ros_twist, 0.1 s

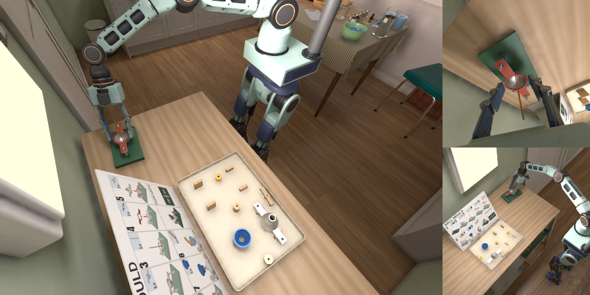R 745 4 83, 15 40 -90, -93 37 0, 64. Base. Camera 698 635 695, -33 -49 -80, -85 53 3

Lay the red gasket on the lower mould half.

twist: {linear: {x: 0.000, y: 0.000, z: 0.000}, angular: {x: 0.00, y: 0.00, z: 0.00}}
gripper: {position: 0.068}
cmd_vel: {linear: {x: 0.000, y: 0.000}, angular: {z: 0.00}}
